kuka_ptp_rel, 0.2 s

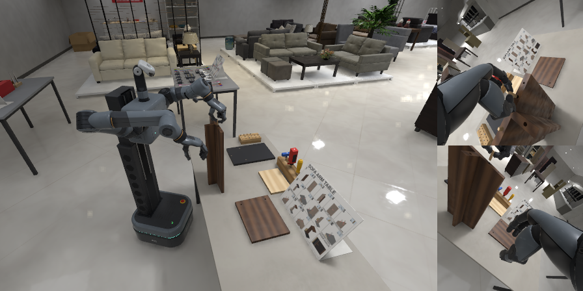R joints 27 125 -15 117 136 -51 -18, 496 -344 1157, 2 0 -100, 82 58 2, 45, tips 17 16 124, 26 78 124, 6 78 124, -15 78 121. L joints 96 35 -58 103 68 -101 80, 545 -75 1209, -1 2 -100, -100 4 1, 0, tips 17 -36 107, 25 -54 109, 6 -44 68, -13 -41 60. Torso joints 647. Base. Camera 831 -1157 1799, -21 80 -56, 97 25 -1

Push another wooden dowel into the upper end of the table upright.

R: PTP_REL {A1 0.24, A2 0.17, A3 -0.38, A4 -0.03, A5 0.30, A6 0.07, A7 -0.32}
L: PTP_REL {A1 0.02, A2 -0.07, A3 0.00, A4 0.12, A5 -0.19, A6 0.15, A7 0.16}
L: GRIP(0.2)
